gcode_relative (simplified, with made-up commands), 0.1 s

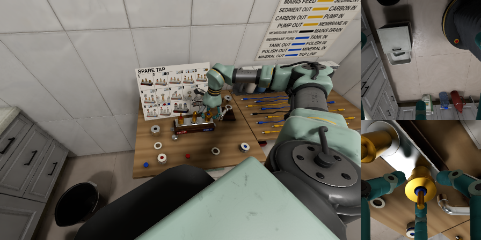R 429 -432 106, 0 0 -100, -10 -99 0, 47, tips 0 -32 147, 27 16 147, -27 16 147. L 344 384 338, 0 0 -100, 0 -100 0, 142, tips 0 82 147, 71 -41 147, -71 -41 147. Base. Head -32 50. Camera 90 -41 651, 54 -34 -77, -53 -85 0

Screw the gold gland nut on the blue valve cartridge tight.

T1 G91 G1 X0.2 Y0.4 Z-0.3 A0.2 B-0.1 C12.1 S47.7
